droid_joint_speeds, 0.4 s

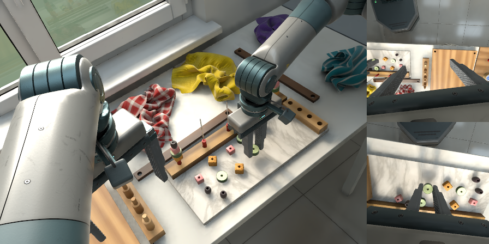R joints 100 18 -99 110 -84 81 -79, 518 -6 50, 0 0 -100, 18 98 0, 28. L joints -22 136 35 105 132 -83 36, 507 349 301, 0 0 -100, 0 100 0, 128. Torso joints 575. Camera 219 410 780, 54 -38 -76, -70 -69 -15

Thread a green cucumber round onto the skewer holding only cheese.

[0.23, 0.19, 0.12, -0.23, 0.28, 0.22, -0.41, 0.79, 0.00, 0.00, 0.00, 0.00, 0.00, 0.00, 0.00, 0.00, -0.001]
